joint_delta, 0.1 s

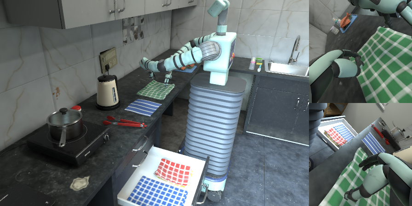R joints 64 44 -86 99 99 -40 -21, 388 -43 884, 0 0 -100, 0 100 0, 66, tips 13 0 104, 18 78 106, 3 79 105. L joints 63 18 -58 51 112 -71 -41, 530 -8 906, 0 0 -100, 0 100 0, 0, tips 27 -65 80, 24 -92 102, 5 -34 53. Torso joints 342. Base. Camera -236 1621 1597, 37 -82 -45, -91 -42 2

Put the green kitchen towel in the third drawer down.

R500500500500500500500501t500501500i500500500m500500500 L500500500500500500500514t495536525i495502502m500489537
